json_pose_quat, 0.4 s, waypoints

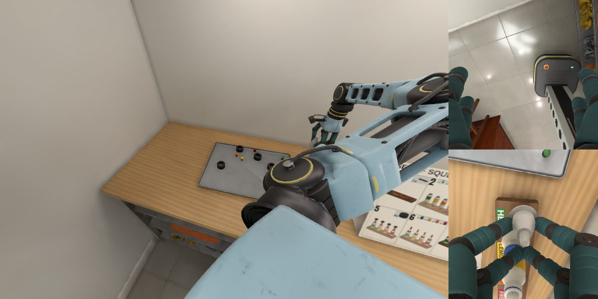R 45 -715 187, 1 0 -100, 52 -85 0, 18, tips 19 -16 130, 19 18 131, -19 6 130, -19 -6 130. L 454 342 265, 0 0 -100, 0 -100 0, 112, tips 19 66 131, 19 -66 131, -19 -66 131, -19 66 131. Base. Head -54 44. Camera 99 -68 625, 42 -58 -70, -81 -58 0
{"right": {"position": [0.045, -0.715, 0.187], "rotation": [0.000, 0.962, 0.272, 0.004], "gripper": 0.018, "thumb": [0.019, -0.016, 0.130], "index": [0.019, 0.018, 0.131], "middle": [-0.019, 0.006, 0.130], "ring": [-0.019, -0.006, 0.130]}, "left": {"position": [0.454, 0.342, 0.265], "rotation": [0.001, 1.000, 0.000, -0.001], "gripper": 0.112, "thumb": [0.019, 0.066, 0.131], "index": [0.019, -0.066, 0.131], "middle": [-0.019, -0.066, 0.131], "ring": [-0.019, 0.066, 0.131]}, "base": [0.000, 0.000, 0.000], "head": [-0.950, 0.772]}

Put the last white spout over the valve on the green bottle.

{"right": {"position": [-0.018, -0.736, 0.188], "rotation": [0.000, 0.962, 0.272, 0.001], "gripper": 0.003, "thumb": [0.019, -0.007, 0.127], "index": [0.019, 0.002, 0.125], "middle": [-0.019, -0.006, 0.124], "ring": [-0.019, 0.006, 0.124]}, "left": {"rotation": [0.000, 1.000, 0.000, -0.001]}, "head": [-0.948, 0.772]}
